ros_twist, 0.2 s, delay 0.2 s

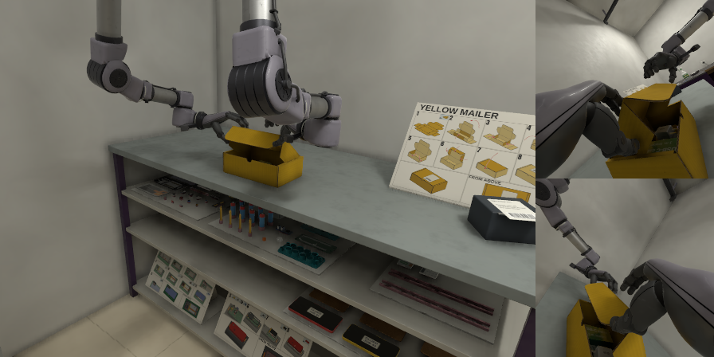R 311 -84 173, 26 72 -65, 30 58 76, 50, tips 16 14 125, 23 78 125, 5 81 125, -14 81 122, -35 81 109. L 377 107 124, 25 -73 -64, -30 57 -76, 52, tips 15 -14 124, 24 -81 125, 5 -80 125, -14 -81 121, -35 -81 110. Base. Camera -555 -666 406, 77 53 -34, 58 -82 3

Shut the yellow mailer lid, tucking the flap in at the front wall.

right_twist: {linear: {x: 0.002, y: 0.188, z: -0.007}, angular: {x: 0.00, y: 0.00, z: 0.00}}
right_gripper: {position: 0.052}
right_thumb: {thumb_x: 0.000, thumb_y: 0.000, thumb_z: 0.000}
right_index: {index_x: 0.000, index_y: 0.000, index_z: 0.000}
right_middle: {middle_x: 0.000, middle_y: 0.000, middle_z: 0.000}
right_ring: {ring_x: 0.000, ring_y: 0.000, ring_z: 0.000}
right_little: {little_x: 0.000, little_y: 0.000, little_z: 0.000}
left_twist: {linear: {x: 0.007, y: 0.031, z: -0.001}, angular: {x: 0.00, y: 0.00, z: 0.00}}
left_gripper: {position: 0.051}
left_thumb: {thumb_x: 0.000, thumb_y: 0.000, thumb_z: 0.000}
left_index: {index_x: 0.000, index_y: 0.000, index_z: 0.000}
left_middle: {middle_x: 0.000, middle_y: 0.000, middle_z: 0.000}
left_ring: {ring_x: 0.000, ring_y: 0.000, ring_z: 0.000}
left_little: {little_x: 0.000, little_y: 0.000, little_z: 0.000}
cmd_vel: {linear: {x: 0.000, y: 0.000}, angular: {z: 0.00}}
